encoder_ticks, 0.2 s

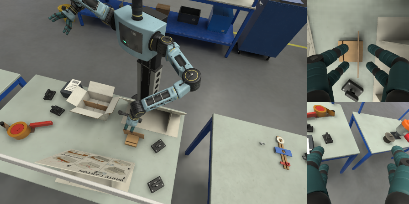R joints 136 7 94 139 108 94 104, 294 -527 1189, 86 -16 -49, 4 -92 38, 112, tips 19 -66 131, 19 66 131, -19 66 131, -19 -66 131. L joints 90 70 -110 103 -87 59 -126, 466 306 956, 10 -21 -97, -91 -40 -1, 32, tips 19 24 131, 19 -24 131, -19 -24 131, -19 24 131. Torso joints 795. Base. Camera 762 636 1835, -49 -31 -81, -62 78 8
3600,2131,3112,3627,3279,3119,3237,112,19,-66,131,19,66,131,-19,66,131,-19,-66,131,3071,2847,799,3217,1061,2722,611,32,19,24,131,19,-24,131,-19,-24,131,-19,24,131,795,0,0,2048

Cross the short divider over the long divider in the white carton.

3600,2130,3112,3627,3280,3119,3238,112,19,-66,131,19,66,131,-19,66,131,-19,-66,131,3035,2841,750,3176,1056,2649,571,32,19,24,131,19,-24,131,-19,-24,131,-19,24,131,795,0,0,2048
